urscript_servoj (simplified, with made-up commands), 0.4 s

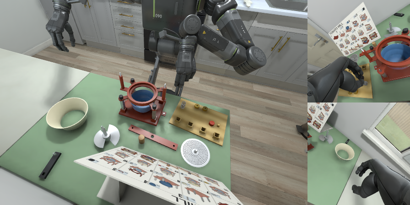R joints 122 88 -111 125 71 -66 41, 412 -373 232, 0 0 -100, 100 -1 0, 34, tips 15 22 124, 24 71 125, 7 71 125, -10 40 66, -22 39 60. L joints 55 41 -58 137 32 -113 83, 389 156 156, 1 0 -100, -97 -25 -1, 9, tips 15 -33 124, 24 -57 125, 6 -56 125, -10 -42 56, -22 -42 51. Torso joints 271. Base. Camera 866 191 562, -62 -19 -76, -32 95 3
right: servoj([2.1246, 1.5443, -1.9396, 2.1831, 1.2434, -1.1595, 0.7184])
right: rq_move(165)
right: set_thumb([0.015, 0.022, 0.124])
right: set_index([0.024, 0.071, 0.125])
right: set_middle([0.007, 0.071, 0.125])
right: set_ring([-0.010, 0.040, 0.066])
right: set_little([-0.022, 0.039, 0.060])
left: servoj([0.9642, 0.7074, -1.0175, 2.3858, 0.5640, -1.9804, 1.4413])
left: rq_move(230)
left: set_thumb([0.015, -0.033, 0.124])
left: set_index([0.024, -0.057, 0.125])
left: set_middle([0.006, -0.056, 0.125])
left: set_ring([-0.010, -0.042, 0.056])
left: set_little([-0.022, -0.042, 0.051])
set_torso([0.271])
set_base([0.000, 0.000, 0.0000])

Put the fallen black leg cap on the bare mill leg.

right: servoj([2.1247, 1.5434, -1.9395, 2.1848, 1.2428, -1.1601, 0.7209])
right: set_little([-0.021, 0.039, 0.059])
left: servoj([1.1606, 0.5444, -1.2712, 2.2417, 0.6028, -1.9536, 1.6234])
left: rq_move(255)
left: set_thumb([0.016, -0.045, 0.121])
left: set_index([0.023, -0.051, 0.124])
left: set_middle([0.006, -0.051, 0.123])
left: set_little([-0.022, -0.041, 0.052])
